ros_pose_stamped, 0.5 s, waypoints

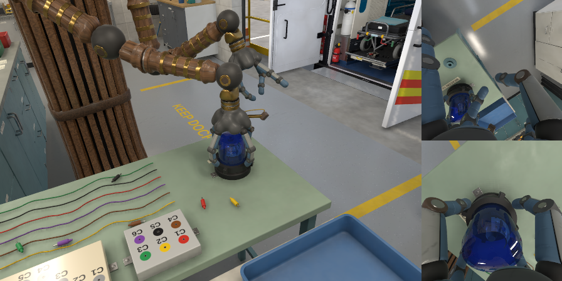R 665 248 69, 0 0 -100, 8 -100 0, 127, tips 0 -73 178, 72 0 179, -1 73 179, -74 -1 179. L 565 462 197, 36 16 -92, -14 98 12, 30, tips 0 24 179, 146 0 158, 0 -25 179, -146 0 157. Camera 1331 -292 667, -70 48 -53, 60 80 -7
right_pose: {position: {x: 0.6652, y: 0.2479, z: 0.0689}, orientation: {x: 0.999, y: 0.038, z: 0.002, w: 0.001}}
right_gripper: {position: 0.1271}
right_thumb: {thumb_x: 0.0000, thumb_y: -0.0734, thumb_z: 0.1784}
right_index: {index_x: 0.0721, index_y: 0.0004, index_z: 0.1790}
right_middle: {middle_x: -0.0011, middle_y: 0.0732, middle_z: 0.1786}
right_ring: {ring_x: -0.0741, ring_y: -0.0012, ring_z: 0.1786}
left_pose: {position: {x: 0.5651, y: 0.4616, z: 0.1971}, orientation: {x: -0.055, y: 0.978, z: 0.074, w: 0.189}}
left_gripper: {position: 0.0296}
left_thumb: {thumb_x: 0.0000, thumb_y: 0.0243, thumb_z: 0.1787}
left_index: {index_x: 0.1458, index_y: 0.0000, index_z: 0.1578}
left_middle: {middle_x: -0.0001, middle_y: -0.0249, middle_z: 0.1791}
left_ring: {ring_x: -0.1460, ring_y: 0.0000, ring_z: 0.1575}

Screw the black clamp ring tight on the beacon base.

right_pose: {position: {x: 0.6648, y: 0.2472, z: 0.0723}, orientation: {x: 0.869, y: 0.495, z: -0.002, w: -0.001}}
right_gripper: {position: 0.1283}
right_thumb: {thumb_x: 0.0000, thumb_y: -0.0739, thumb_z: 0.1784}
right_index: {index_x: 0.0739, index_y: 0.0004, index_z: 0.1790}
right_middle: {middle_x: -0.0001, middle_y: 0.0742, middle_z: 0.1786}
right_ring: {ring_x: -0.0741, ring_y: -0.0003, ring_z: 0.1786}
left_pose: {position: {x: 0.5651, y: 0.4615, z: 0.1970}, orientation: {x: -0.055, y: 0.978, z: 0.074, w: 0.189}}
left_gripper: {position: 0.0291}
left_thumb: {thumb_x: 0.0000, thumb_y: 0.0241, thumb_z: 0.1786}
left_index: {index_x: 0.1457, index_y: 0.0000, index_z: 0.1579}
left_middle: {middle_x: -0.0001, middle_y: -0.0246, middle_z: 0.1787}
left_ring: {ring_x: -0.1459, ring_y: 0.0000, ring_z: 0.1576}
